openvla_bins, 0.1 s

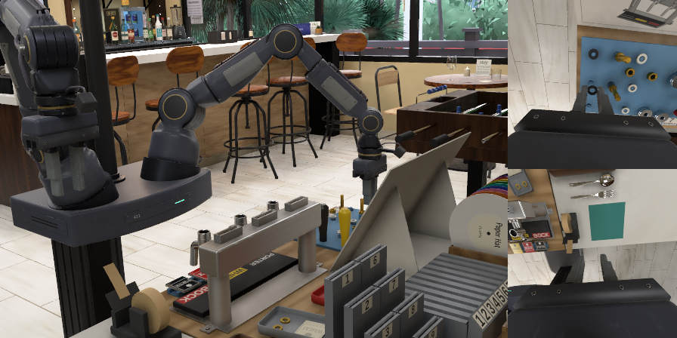R -306 27 1006, 4 97 25, -64 22 -74, 30. L 325 85 1713, 5 97 25, -64 22 -74, 18. Base. Camera 579, -4 -97 -25

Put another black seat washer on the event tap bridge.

128 128 128 128 128 128 69 118 115 113 128 128 128 1 128 128 128
